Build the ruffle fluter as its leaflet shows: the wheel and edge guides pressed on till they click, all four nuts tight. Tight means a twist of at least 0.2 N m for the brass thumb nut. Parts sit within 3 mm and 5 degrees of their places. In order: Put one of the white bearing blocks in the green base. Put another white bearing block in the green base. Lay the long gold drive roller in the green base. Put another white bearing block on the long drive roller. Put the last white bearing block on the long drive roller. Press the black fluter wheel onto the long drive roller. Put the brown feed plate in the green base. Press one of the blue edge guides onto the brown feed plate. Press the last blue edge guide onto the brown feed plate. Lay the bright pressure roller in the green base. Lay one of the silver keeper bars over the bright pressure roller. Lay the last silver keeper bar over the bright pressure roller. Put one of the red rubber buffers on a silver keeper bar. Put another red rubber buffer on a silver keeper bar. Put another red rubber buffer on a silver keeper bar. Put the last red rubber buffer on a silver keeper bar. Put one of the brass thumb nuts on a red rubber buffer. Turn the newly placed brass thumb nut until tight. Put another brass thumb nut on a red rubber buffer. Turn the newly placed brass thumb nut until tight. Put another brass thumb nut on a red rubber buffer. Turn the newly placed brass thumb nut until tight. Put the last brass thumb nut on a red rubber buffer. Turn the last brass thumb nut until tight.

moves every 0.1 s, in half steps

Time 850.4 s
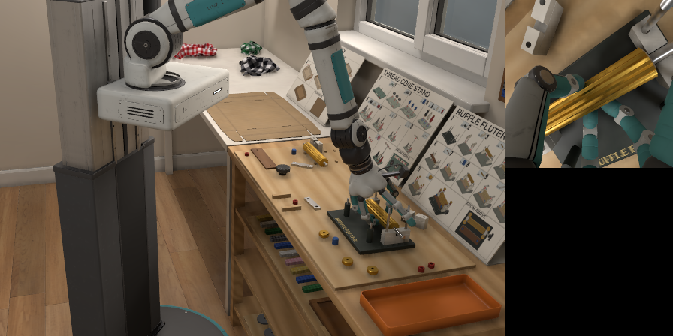C524 R591685597542591507413542475029t500478646i611464630m512519646r488519645l388464629e522535599

R498500500
hold
hold
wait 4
R496498498
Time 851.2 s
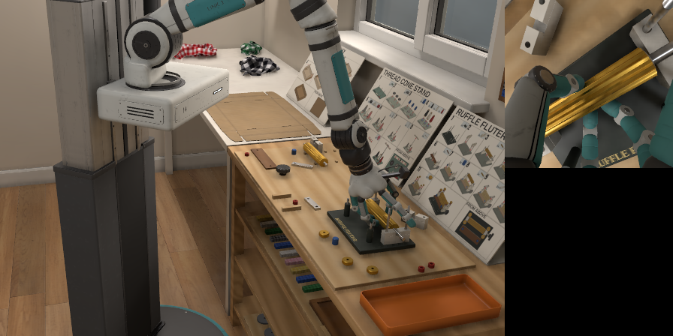C524 R591685597542591507413542475029t500478646i611464630m512519646r488519645l388464629e523535599

hold
hold
R498500500t500516491m494486493r506487493
Rt500504499m499497499r502497499
Rt500499500m500501500r500501500
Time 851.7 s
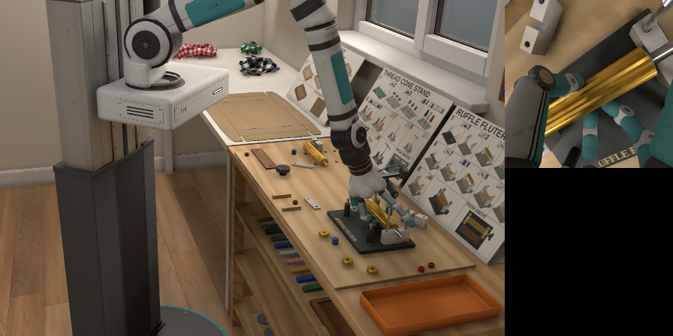C524 R591685597542591507413542475030t500477647i611464630m512520646r488520646l388464629e523536599

R498496498r499501500
R498486498t500500499m501500500
R498470500m501500500r499500500
R498448500t500498500m502502500r498501500
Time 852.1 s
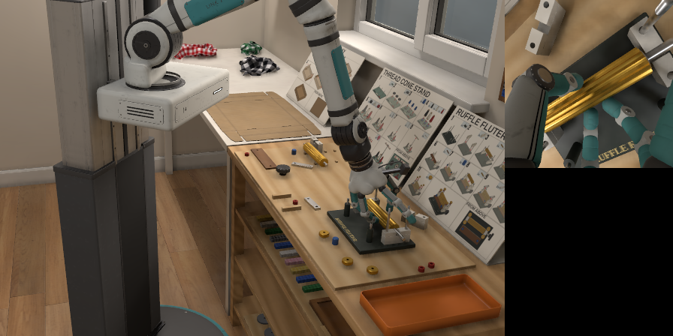C524 R590681597542591507413542475034t500476646i611464630m513522646r487522646l388464629e521533599

R500432500500498500500t500497500m503502499r498501499
R502444502500496502500m502501499r498501499
R504470504500496504500t500498500i501500500m502501500r498501500l499500500
R508486503498494504500t500498501r498501501
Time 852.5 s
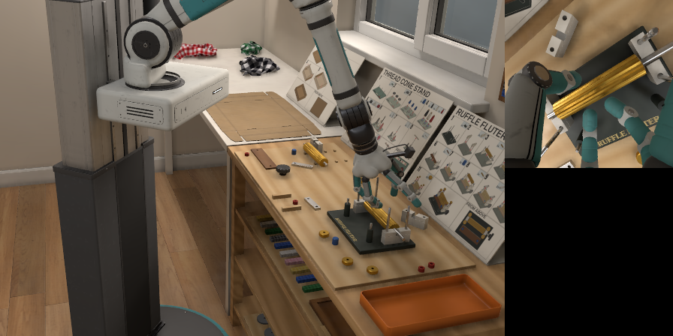C524 R592672598540591508413540473039t500473646i612463629m515523646r485523645l387464629e517526600

R508488503498494504500
R508486503500494504500i501500500m501500501r499500501
R508486503501494506500
R515490507499490508500
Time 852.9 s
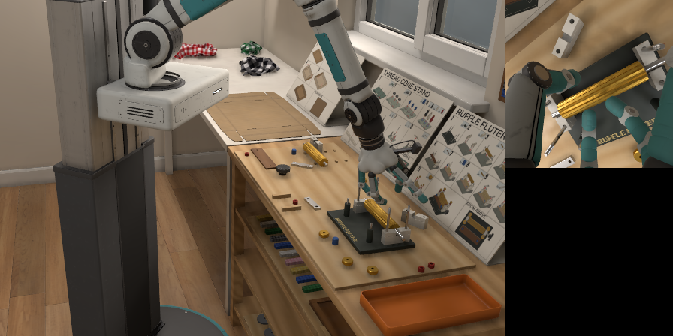C524 R595669599536593510413537468041t500472647i613463629m517524647r483523647l387464629e516525601

R521496508497486510500
R525500508495484513500
R525498508495484513500
R533502511494480517500
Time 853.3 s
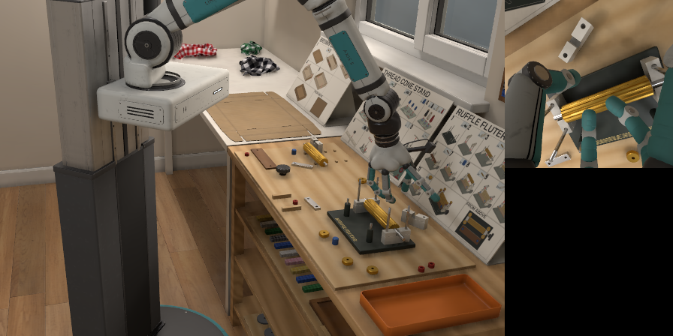C524 R600670601525596510414527456041t500472647i613463629m517524647r483523647l387464629e519529602

R552510519488470523500
R562524522484464526500
R560542520484464524500
R548548517486470519500
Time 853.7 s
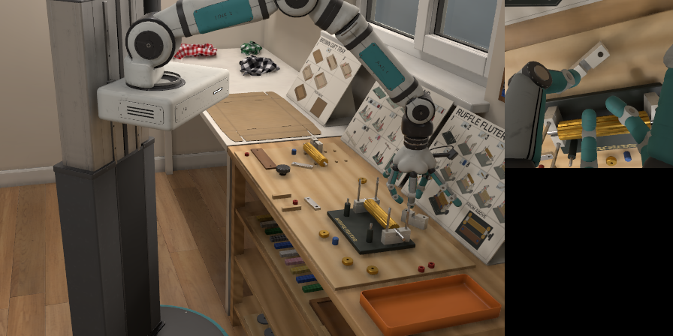C524 R613677605505600503425506434041t500472647i613463629m517524647r483523647l387464629e529547606

R529538511491480513500
R515520507494490505500
R506506501498496500500
hold
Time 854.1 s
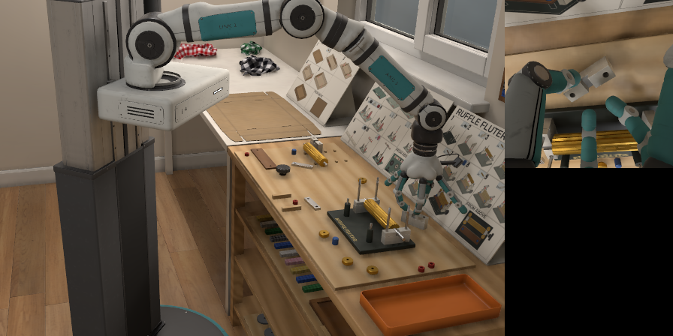C524 R616681607500600500430500428041t500472647i613463629m517524647r483523647l387464629e532560609

hold
hold
hold
R498512500t500503500m498497500r501498500
R498526500t500506500m497495500r503496500
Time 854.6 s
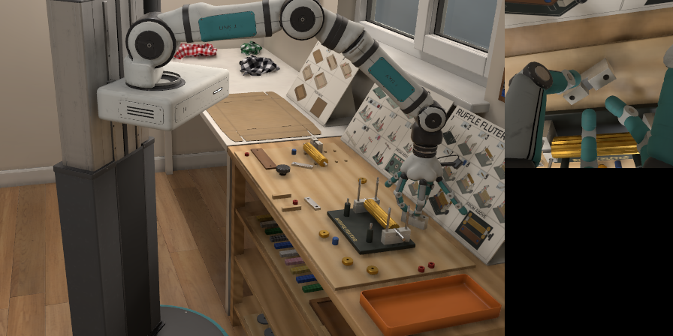C524 R616683607500600500430500428038t500473647i613463629m516522647r484522647l387464629e533561609

R498532500r503496500
R498528500t500506500m497495500r503496500
R498516500t500505500m497495500r503496500
Rt500505500m497495500r503496500
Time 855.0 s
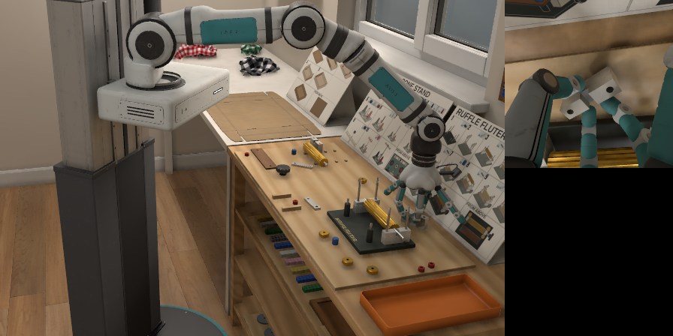C524 R616689607500600500430500428025t500481647i613463629m512517647r487518647l387464629e533566609

R498498498t500506500m496495500r503495500
Rt500506500m496495500r503495500
Rt500501500r503495500
Rt500505497m497495497r503496498
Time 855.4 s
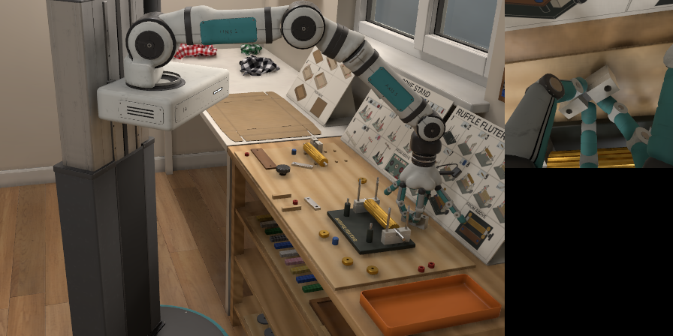C524 R616689607500600500430500428018t500483648i613463629m510514648r490514648l387464629e533566609

Rt500515491i497501503m492489492r507490493l504501504
Rt500523485i494502505m489484487r511485488l506502505
Rt500524484i493502506m488482487r511484487l506502505
Ri494502505m490483488l506502505
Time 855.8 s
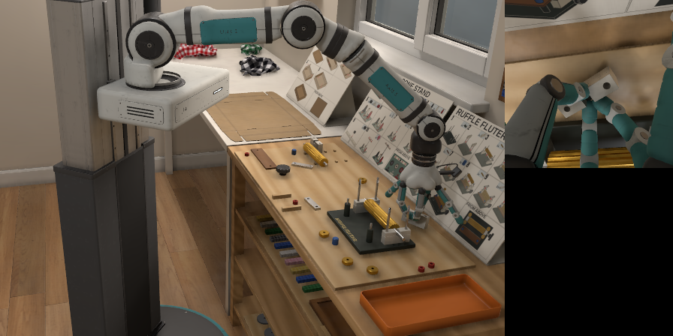C524 R616689607500600500430500428008t500489644i607465634m507511645r493511645l393466634e533566609

R496498498t500518488i494502505m490485489l506502505
R496486498i494502505l506502505
R496470500i494502504l506502504
R494442501500496500500t500519487i497501502l505501503
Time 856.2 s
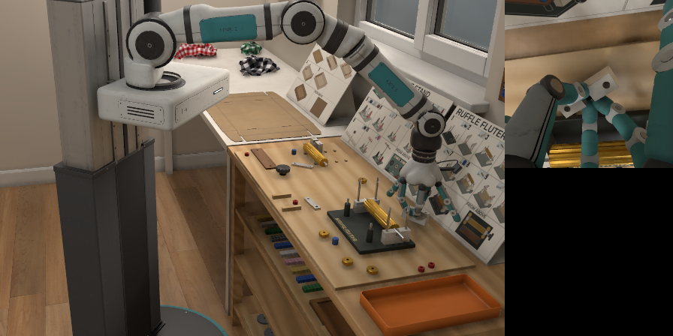C524 R616685607500600500431500428008t500489645i600468640m506511645r494511644l401468640e533563609

R488424503500490500500i498501501
R475414509500476500500i496501502l504501502
R457412516500462500500l504502502
R440412522500444500500i495501503l504502502
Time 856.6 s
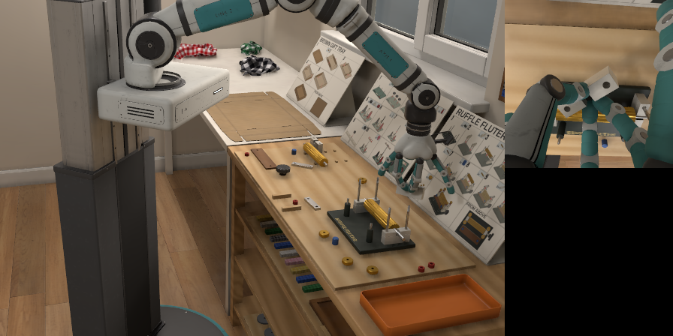C524 R610666610501600500448500414008t500489645i596469642m506511645r494511644l405469643e528545610

R428418525500432502500i495502502l505502502
R422436526500426502500
R422460528500426502500i497501501l504501502
R428484525500432502500i497501501
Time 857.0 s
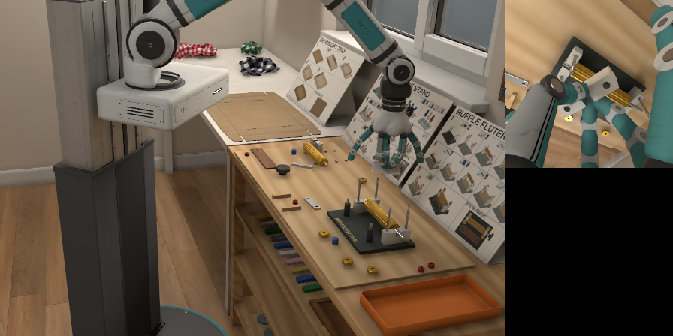C524 R593655616501600500500500400008t500489645i591470644m506511645r494511644l410471645e517526613

R442500520500444502500
R459512514500462502500
R473516509500476500500
R486512503
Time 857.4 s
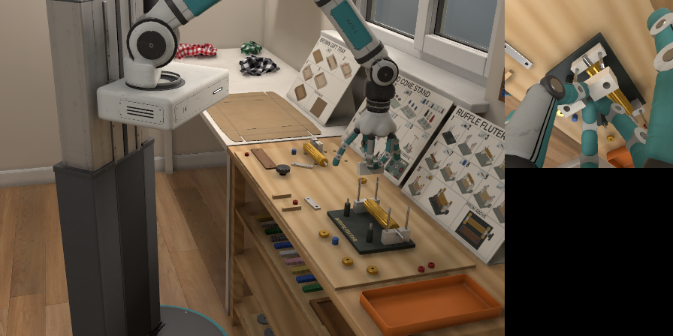C524 R586658619500600500527500404008t500489645i589471645m506511645r493511644l411471645e514522615

hold
R498498498500500502500
hold
hold
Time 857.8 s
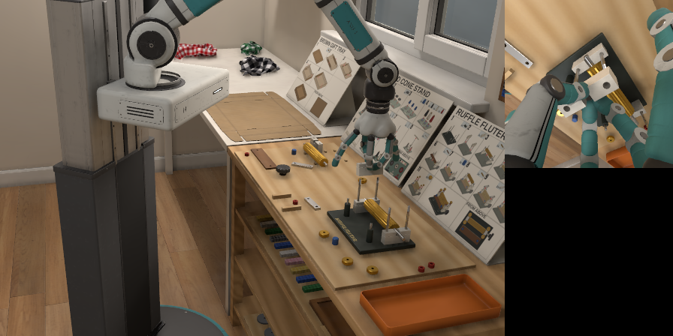C524 R586658619499600500527500404008t500489645i589471645m506511645r493511644l411471645e515522615

R498498498506500499500
R498498496512500501500
R499500490520500504500
R501502490525500506500
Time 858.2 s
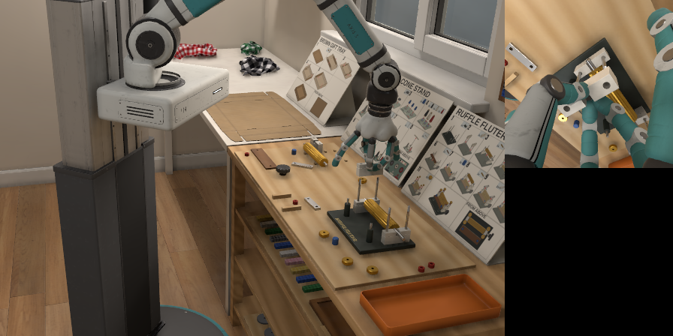C524 R586658618498599511527511404008t500489645i589471645m506511645r493511644l411471645e515523612

R501502492523500506500
R499500494517500504500
hold
hold
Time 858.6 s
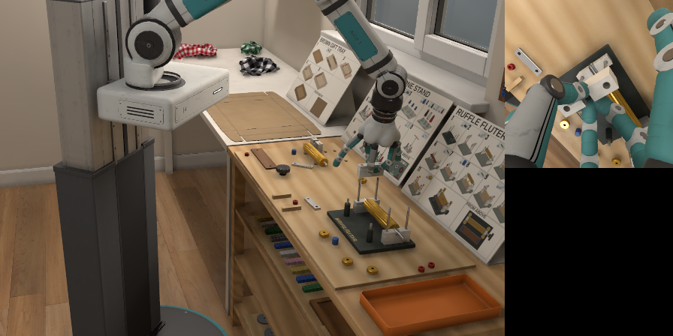C524 R586659617495598520526521406008t500489645i589471645m506511645r493511644l411471645e517525608

hold
R496498500502500500500
R496500498
R498504498
R498504498
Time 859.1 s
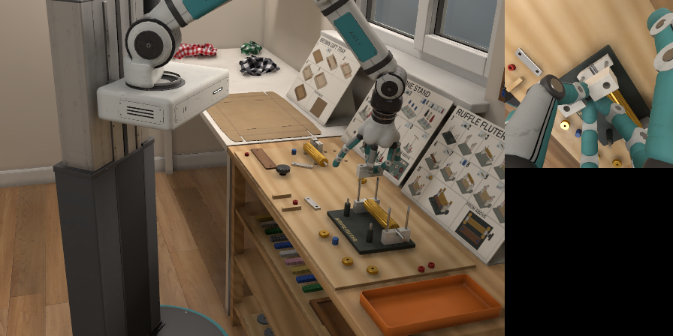C524 R586659617495598521526522406008t500489645i589471645m506511645r493511644l411471645e517526607

R498504500502500500500
R498506500
R498508498
R498508498
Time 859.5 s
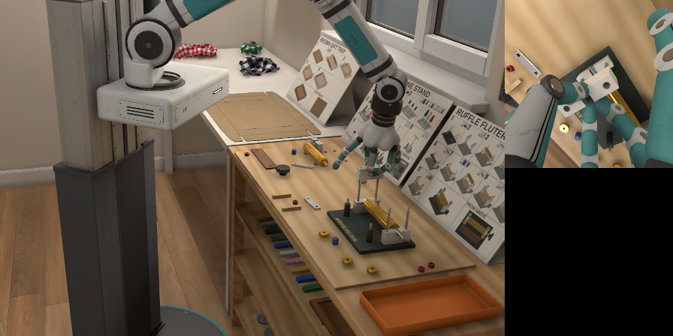C524 R586661617495597522526523406008t500489645i589471645m506511645r493511644l411471645e518527607

R498508498
R498508500
R496510500
R496510500
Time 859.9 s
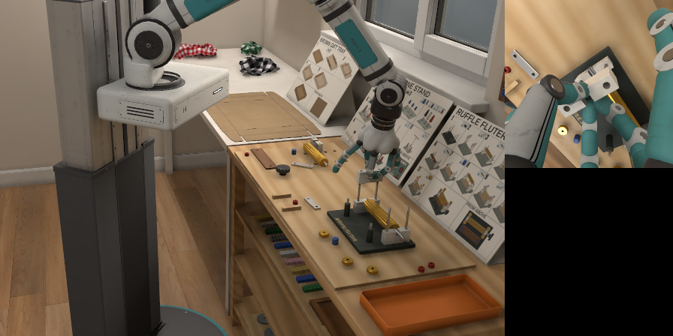C524 R586664617495597522526523406008t500489645i589471645m506511645r493511644l411471645e519528607

R496508498
R498508498
R498506498
R498504498
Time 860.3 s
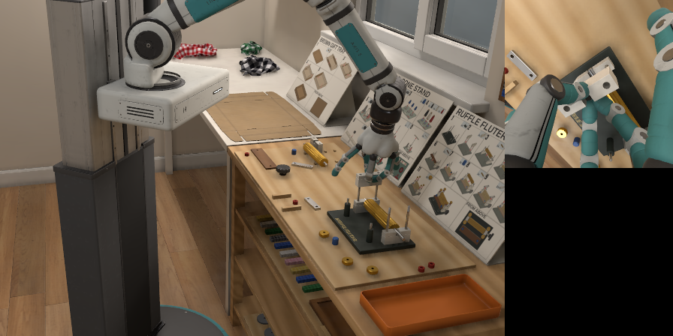C524 R586666617495597522526523406008t500489645i589471645m506511645r493511644l411471645e520530607

hold
hold
hold
R498512500
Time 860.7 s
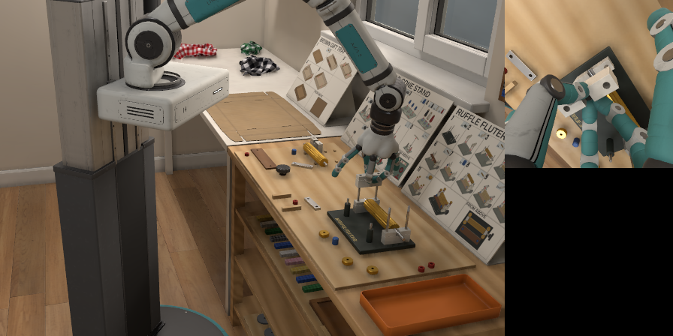C524 R586667617495597522526523406008t500489645i589471645m506511645r493511644l411471645e520530607

R498526500
R498532500
R498530498
R496526498
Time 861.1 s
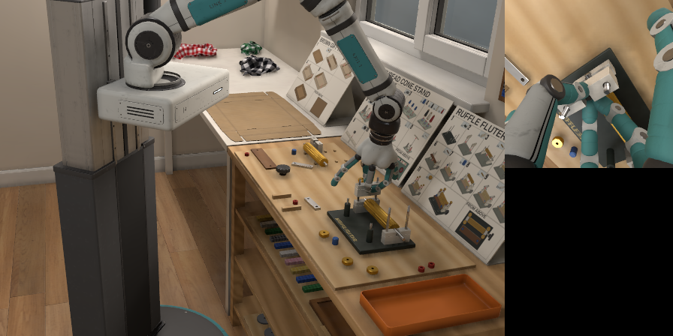C524 R586674617495597522526523406008t500489645i589471645m506511645r493511644l411471645e523534607

R498518500
R498512500
R498506500
R498504498
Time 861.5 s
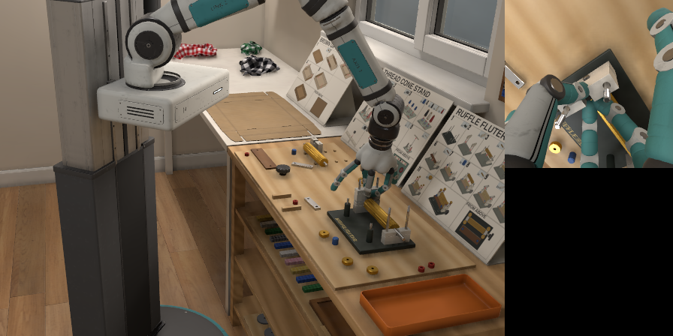C524 R586677617495597522526523406008t500489645i589471645m506511645r493511644l411471645e524537607

R498504498
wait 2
Rt500519487i501500500r509487490
Rt500511492i506498497m495491493r504492494l494498497
Rt500496499i515495491m504503499r496503500l487496492
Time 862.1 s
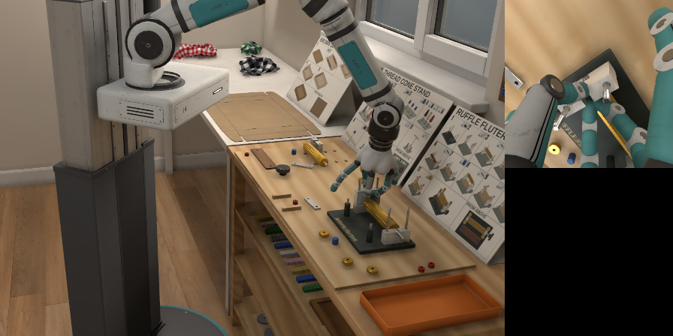C524 R586677617495597522526523406008t500489645i591471644m506511645r493511644l410471645e524537607

R498496500t500485501i518494489m510511501r491511502l479493486
R498482500t500483503i516495489m511513502r490513503l483494488
R496464500t500482504i511496491l488496491
R494438503t500482505m503504501r497504501
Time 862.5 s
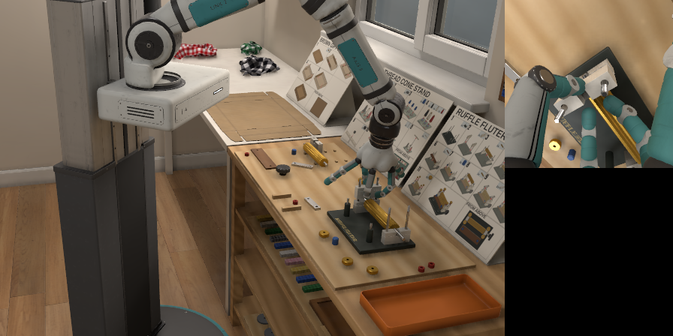C524 R586674617495597522526523406036t500476645i610464632m516522646r484522646l389464631e523535607

R496420504i503499497
R499424508500496500500t500501500
R494442519498492502500t500505499
R490466543496482502500t500505499
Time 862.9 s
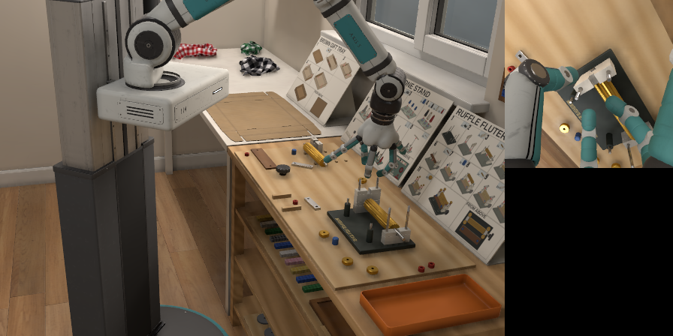C524 R585659620494598521529522407042t500469647i613463629m517523646r483523647l388464630e517526609

R485486572496472502500
R480496600494462501500t500501500
R477498619492456501500
R474498627492454501500
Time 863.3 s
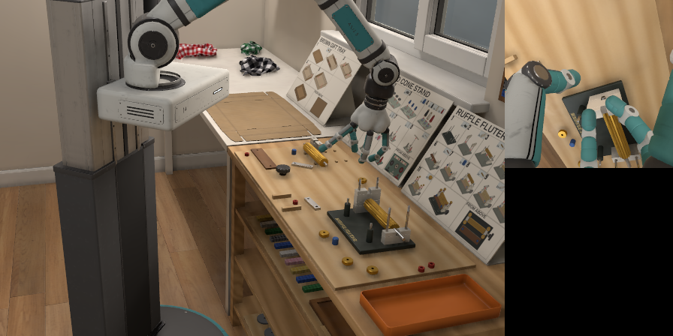C524 R582658640488598514553518417040t500472647i613463629m517523646r483523647l388464630e516525621

R472498627494452499500
R472498627494452499500
R472498627494452499500
R472498629494452497500
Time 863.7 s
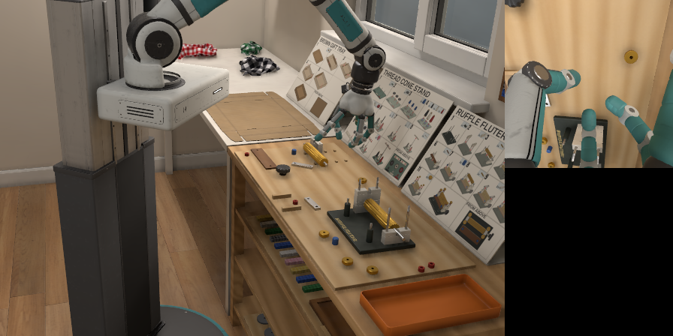C524 R576658668486599503579513441040t500472647i613463629m517523646r483523647l388464630e514528638

R472498627494452497500
R472498627494452497500
R472502627495454494500
R472514627495454494500
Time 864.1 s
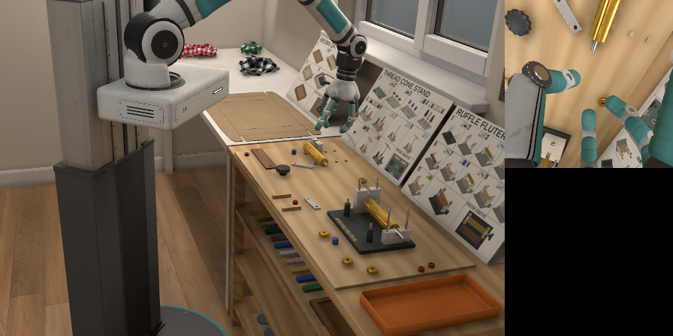C524 R571658696489599493596508472040t500472647i613463629m517523646r483523647l388464630e510534654

R472532627495452494500
R472554627495452492500
R474568625497452492500
R475574613499456494500
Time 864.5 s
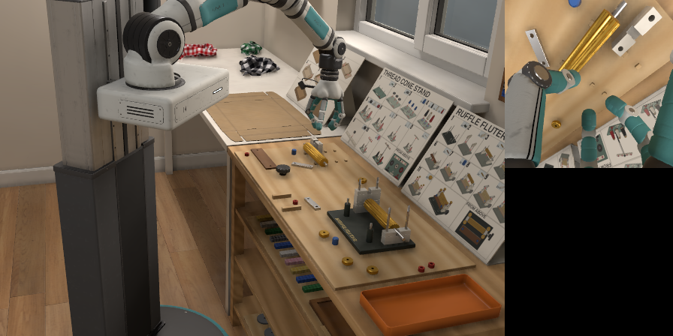C524 R566669724497599487600504508040t500472647i613463629m517523646r483523647l388464630e506553671

R477570595499464494500
R484552566501474494500
R490532539502484496500
R496512517
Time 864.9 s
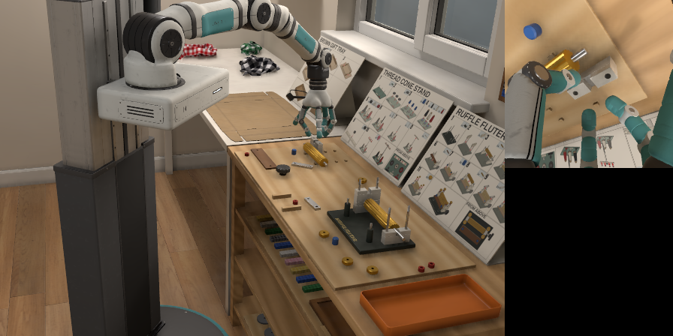C524 R562681740503599486596501529040t500472647i613463629m517523646r483523647l388464630e502571679

hold
R500498498
hold
Rt500502500m499499500r501499500
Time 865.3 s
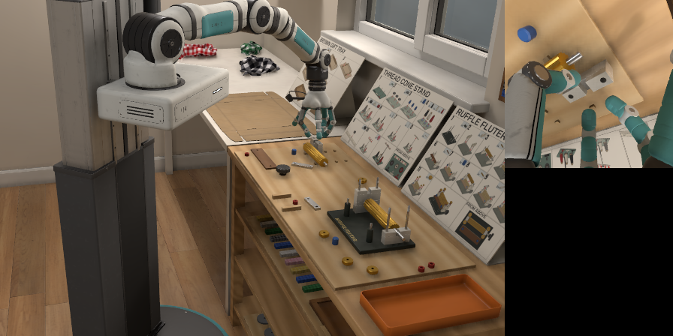C524 R562682741504599486596501529040t500472647i613463629m517523646r484523647l388464630e502572679

R500504496t500505500m497497500r503496500
R500514496t500505500m497497500
R500526496t500505500m497496500r503496500
R500532498t500505500m498496500r503496500
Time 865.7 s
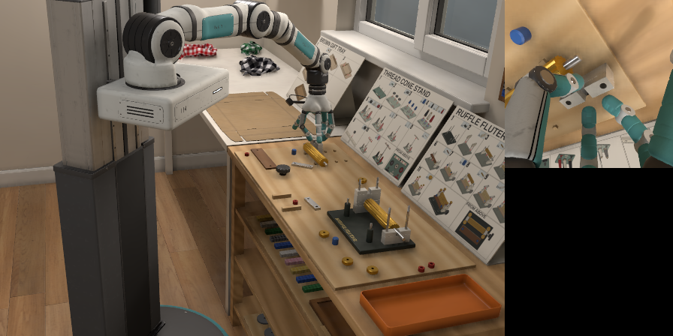C524 R563686741504599486596501529030t500478647i613463629m514519646r487519647l388464630e502576679

R500530496502500500500t500505500m498496500r503496500
R500520496t500505500m497496500r503496500
Rt500505500m497496500r503495500
Rt500505500m497496500r503495500
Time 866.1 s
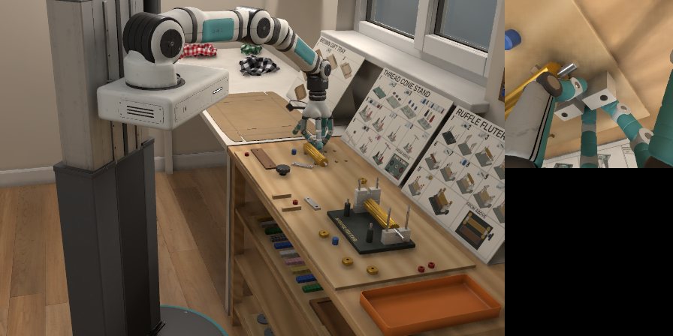C524 R563690740504599487596500529020t500483647i613463629m511515647r490515647l388464630e503580679

R498498498t500500499m498498500r501499500
Rt500509495i498501502m495494496r505493495l501500500
Rt500518489i495502504m491488491r509487490l503501503
Rt500524484i494502505m489483487r512483486l506502505
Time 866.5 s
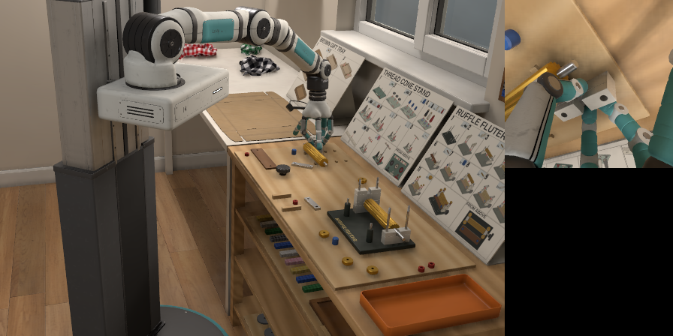C524 R563690741504599487596500529015t500485646i610465632m509513646r492513646l391465633e503580679

Ri494502505r511483488l506502505
Rt500522485i494502505m491484489l506502505
Ri494502505l506502505
Ri494502504r509483488
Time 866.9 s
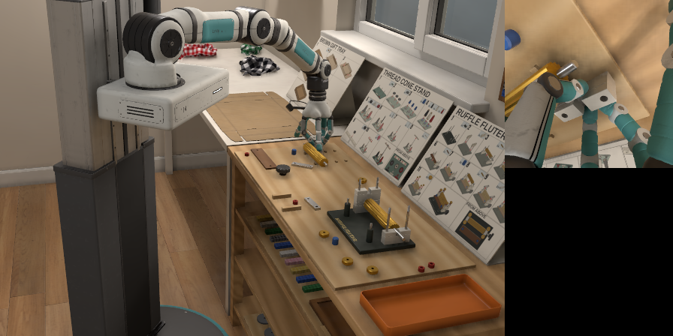C524 R563690741504599487596500529014t500485646i603467637m508513645r492513646l399467639e503580679

R498496496i494502504
Ri493502504r509482488
R498496496i493502504
Ri493502504
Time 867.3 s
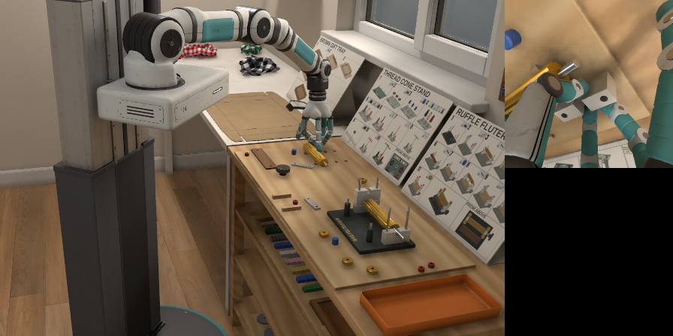C524 R563690740504599487596500529014t500485646i595469642m508513645r492513646l400467640e503580679

Ri494502503m492483489r508482488
hold
R498488498
R498474498
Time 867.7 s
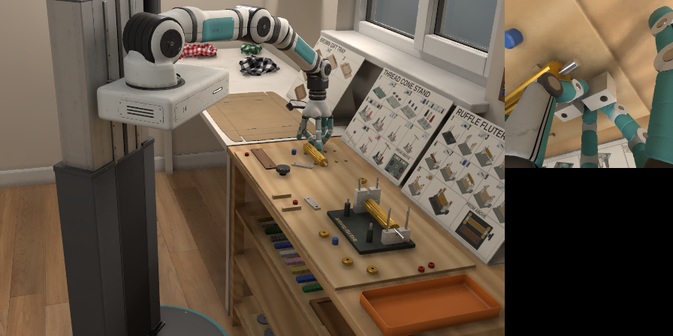C524 R563689740504599487596500529014t500485646i590471644m508513645r492513646l400467640e503579679

R499452494500498498500
R499430486500496500500
R503414468500492500500
R510408441500486500500
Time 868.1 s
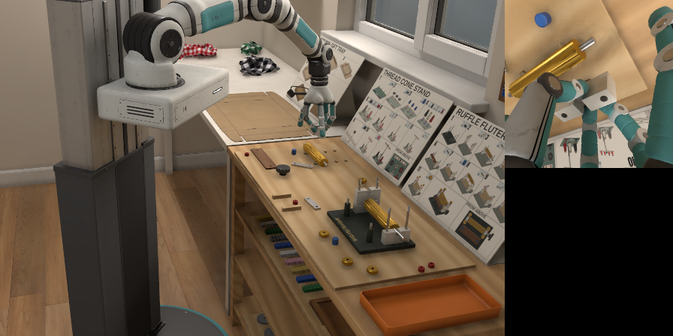C524 R564674735505599487594500534014t500485646i590471644m508513645r492513646l400467640e503563677

R516412412500478500500
R519418390498470500500i499500501m493483489r507481488
R522436377498466500500
R524462373498466500500
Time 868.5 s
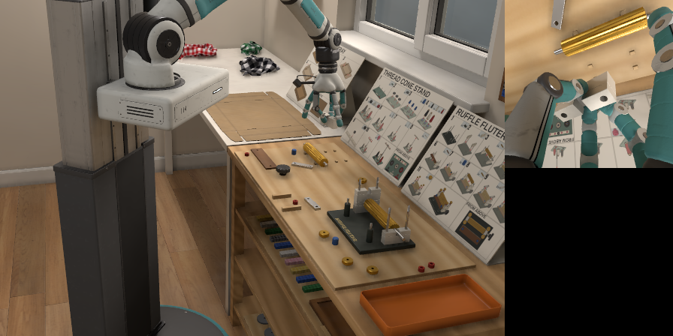C524 R569659711508599489584499554014t500485646i590471645m508513645r492513646l400467640e503537665

R524484371498466500500
R524494373498466500500
R524496373498466500500m494482489
R522498373498466500500
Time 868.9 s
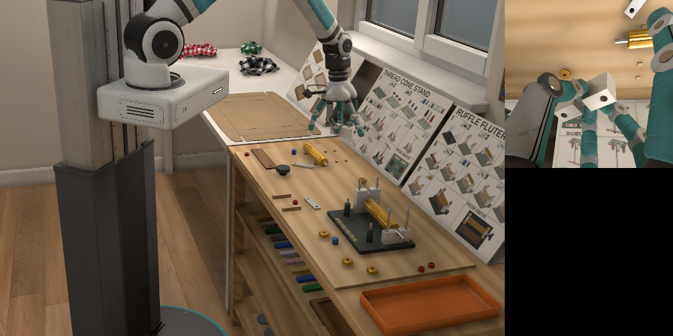C524 R575658684511599491567500574014t500485646i589471645m509513645r492513646l400467640e505526651

R522498373500466500500
R524498373500466500500
R524496373498466500500
R522496373498466500500r506481488
